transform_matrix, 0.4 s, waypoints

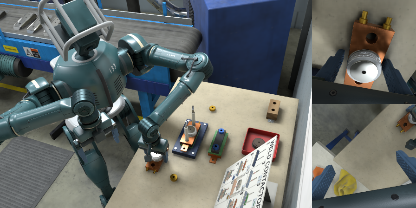R 385 -158 277, 0 0 -100, 0 100 0, 110. L 362 56 14, -5 10 -99, -86 -50 0, 68. Base. Camera 1063 -327 1076, -62 37 -69, 59 80 -11
right matrix: -1.000 0.000 0.000 0.385 0.000 1.000 0.000 -0.158 0.000 0.000 -1.000 0.277; gripper: 0.110
left matrix: 0.501 -0.864 -0.052 0.362 -0.858 -0.504 0.098 0.056 -0.111 -0.004 -0.994 0.014; gripper: 0.068
base: 0.000 0.000 0.000

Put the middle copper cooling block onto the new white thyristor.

right matrix: -1.000 -0.001 0.000 0.386 -0.001 1.000 0.000 -0.158 0.000 0.000 -1.000 0.276
left matrix: 0.494 -0.867 -0.057 0.362 -0.861 -0.497 0.105 0.056 -0.119 -0.003 -0.993 0.014; gripper: 0.029
